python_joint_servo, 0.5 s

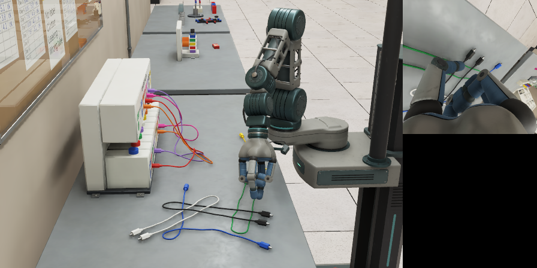R joints -13 -40 -3 146 -14 11 -8, 356 349 66, 6 48 -87, 38 80 47, 38, tips 0 -28 158, -23 0 94, 0 28 157, 16 0 122. Torso joints 575. Base. Camera 565 1698 789, -3 -93 -37, -100 4 -1
arm.servo_j([-0.218, -0.703, -0.053, 2.554, -0.251, 0.187, -0.143])
arm.gripper.move(0.038)
arm.move_thumb(0.000, -0.028, 0.158)
arm.move_index(-0.023, 0.000, 0.094)
arm.move_middle(0.000, 0.028, 0.157)
arm.move_ring(0.016, 0.000, 0.122)
torso.move(0.575)
base.move(0.000, 0.000, 0.000)

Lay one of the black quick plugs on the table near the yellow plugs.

arm.servo_j([-0.092, -0.905, 0.038, 2.534, -0.222, 0.098, -0.097])
arm.gripper.move(0.037)
arm.move_index(-0.024, 0.000, 0.098)
arm.move_ring(0.024, 0.000, 0.105)
